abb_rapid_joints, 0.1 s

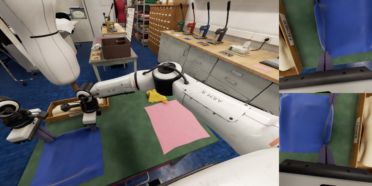R joints 88 -8 -107 64 -80 62 -19, 464 148 802, 0 23 -97, 100 -1 0, 3. L joints 101 58 -121 96 -88 69 126, 465 357 803, 0 4 -100, -100 1 0, 2. Torso joints 324. Base. Head -17 43. Camera 149 -25 1299, 70 -22 -68, -30 -95 0
T_ROB_R: MoveAbsJ [88.0,-7.9,-106.7,64.4,-80.0,61.7,-19.4], vmax, fine, tool0;
T_ROB_R: g_MoveTo 2.6;
T_ROB_L: MoveAbsJ [101.1,58.0,-121.3,96.3,-88.1,68.8,126.1], vmax, fine, tool0;
T_ROB_L: g_MoveTo 2.0;
Set_torso [324.3];
Set_base [0.0,0.0,0.0];
Set_head [-17.3,43.1];

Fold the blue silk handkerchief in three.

T_ROB_R: MoveAbsJ [87.8,-9.0,-107.0,62.8,-79.9,62.5,-19.7], vmax, fine, tool0;
T_ROB_R: g_MoveTo 4.6;
T_ROB_L: MoveAbsJ [100.1,58.7,-121.1,95.7,-87.4,67.6,124.8], vmax, fine, tool0;
T_ROB_L: g_MoveTo 0.0;
